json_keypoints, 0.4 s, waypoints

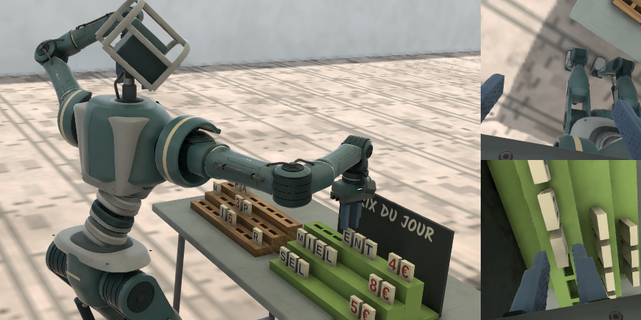R 341 -518 175, 0 0 -100, -95 30 0, 25. L 268 277 434, 1 0 -100, 0 -100 0, 110. Base. Camera -1053 -1325 846, 72 62 -31, 66 -75 4
{"right": {"points": [341.1, -518.3, 295.1, 362.5, -525.1, 175.1, 319.9, -511.5, 175.1]}, "left": {"points": [267.4, 276.9, 553.7, 268.5, 212.4, 433.5, 268.3, 342.4, 434.0]}, "base": [0.0, 0.0, 0.000]}

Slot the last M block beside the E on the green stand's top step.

{"right": {"points": [358.3, -450.8, 326.8, 379.6, -456.9, 206.7, 337.0, -443.4, 206.8]}, "left": {"points": [267.4, 277.0, 553.7, 268.5, 212.4, 433.5, 268.3, 342.4, 434.0]}, "base": [-0.1, 0.1, 0.000]}
